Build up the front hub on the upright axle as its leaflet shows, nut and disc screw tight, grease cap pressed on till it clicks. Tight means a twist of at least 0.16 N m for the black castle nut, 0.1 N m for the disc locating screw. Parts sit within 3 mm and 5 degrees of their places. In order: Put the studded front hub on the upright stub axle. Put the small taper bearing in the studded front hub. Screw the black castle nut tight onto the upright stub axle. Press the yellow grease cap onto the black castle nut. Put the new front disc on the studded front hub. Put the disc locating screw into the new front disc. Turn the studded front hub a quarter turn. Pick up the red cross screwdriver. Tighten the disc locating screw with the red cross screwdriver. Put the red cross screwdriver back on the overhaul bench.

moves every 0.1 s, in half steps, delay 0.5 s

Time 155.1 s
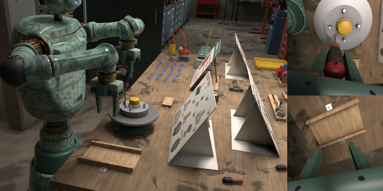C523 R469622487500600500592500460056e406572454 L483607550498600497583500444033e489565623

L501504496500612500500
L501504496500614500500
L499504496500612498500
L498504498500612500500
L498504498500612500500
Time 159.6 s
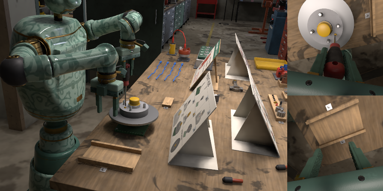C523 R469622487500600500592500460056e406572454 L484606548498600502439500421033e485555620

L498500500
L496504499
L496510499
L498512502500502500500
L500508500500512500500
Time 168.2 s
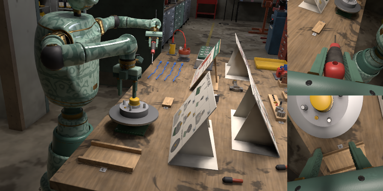C523 R485622533500600500593500462056e422573496 L518610708497553415400500504033e448581765

B503553504
B503551504
B503546504
B503541504
B503537503
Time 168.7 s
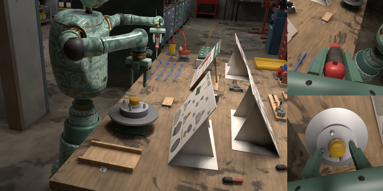C523 R496622566500600500593500464056e434573528 L526610741498553415400500502033e454581797

B502531502
B502525502
B502520502
B501513501
B500506501
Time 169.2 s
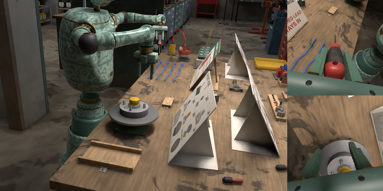C523 R504622592500600500594500465056e443573553 L531610767499553415400500501033e459581823

hold
hold
hold
hold
hold
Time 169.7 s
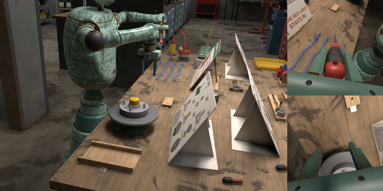C523 R508622603500600500594500466056e447573566 L534611779500553415400500500033e462581835

hold
L498536500500500500506
L498574500
L498588500
L498588500
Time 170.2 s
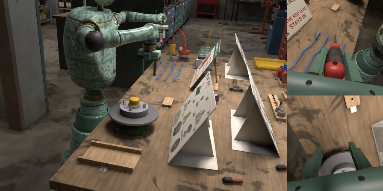C523 R508622603500600500594500466056e447573566 L533610779500553415400500500033e461581836

L498588500
L498586502500502500500
L498584502
L498582502
L499568508
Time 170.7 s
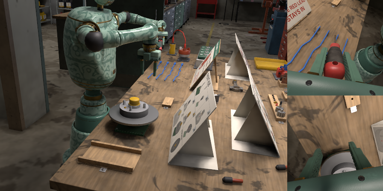C523 R508622603500600500594500466056e447573566 L533625778500553415400500500033e463582836

L498554514
L498546516
L498544516
L500544516e522508489
L500544514502500498506e526506487
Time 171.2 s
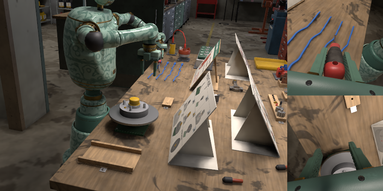C523 R508622603500600500594500466056e447573566 L533649779499552415400500501033e470584833

L501538510e517512490
L499532508502500500500e509518493
L497526504
L497522504
L500512502
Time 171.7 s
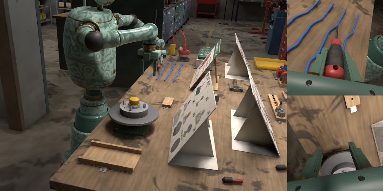C523 R508622603500600500594500466056e447572566 L533662783499552415400500501032e477587830

hold
hold
L500500500500500500520
hold
hold
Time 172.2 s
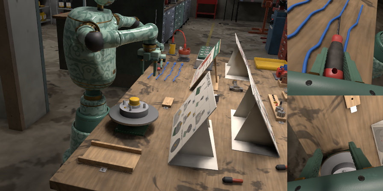C523 R508622603500600500594500466056e447573566 L533669784499552415400500501032e480591828

hold
L498484500
L500458500
L501432506508500499500
L500416518520500501500
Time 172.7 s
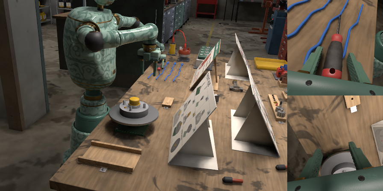C523 R508622603500600500594500466056e447573566 L533669784499553415400500501052e481591828

L498404530532500500500
L499398538544500500500
L500394544550500501500
L502390549550500501500
L503414539540500501500
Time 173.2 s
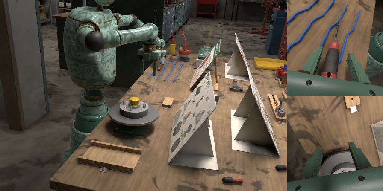C523 R508622603500600500594500466056e447573566 L533659785499557418400500501052e476587831

L502458518520500501500
hold
hold
hold
hold
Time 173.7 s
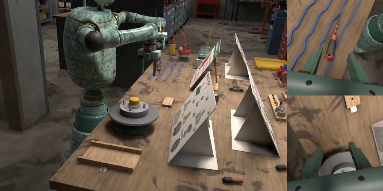C523 R508622603500600500594500466056e447573566 L533631796501585447400501500052e461581836

hold
hold
hold
hold
hold
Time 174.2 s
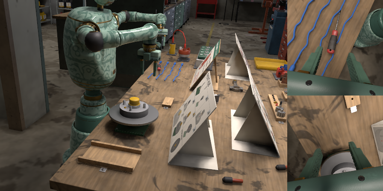C523 R508622603500600500594500466056e447573566 L533628798500587452400500501052e462581836

hold
hold
hold
hold
hold
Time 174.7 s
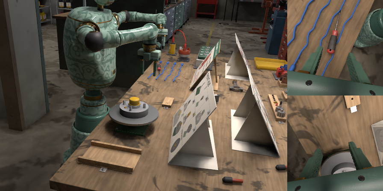C523 R508622603500600500594500466056e447573566 L533628798500587452400500501052e462581836

done
